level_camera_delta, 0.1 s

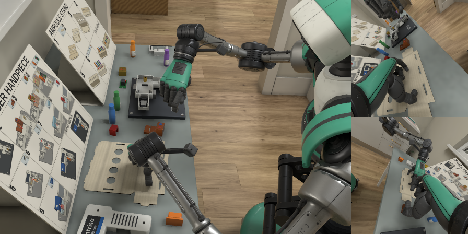R 47 613 798, -3 99 -12, -31 -13 -94, 17, tips 17 25 107, 17 70 107, 6 44 74, -10 40 66, -22 39 60. L -28 713 635, -1 100 1, 11 1 -99, 40, tips 15 -9 117, 15 -85 118, 6 -44 74, -10 -40 66, -22 -39 60. Base. Camera 723, 4 63 78, 100 -6 0

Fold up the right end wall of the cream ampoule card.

R499500500500500500499t500500500i500500500m500500500r500500500l500500500 L500505500501500500502t499502501i500500500m499500500r499500500l501500500 B500500500
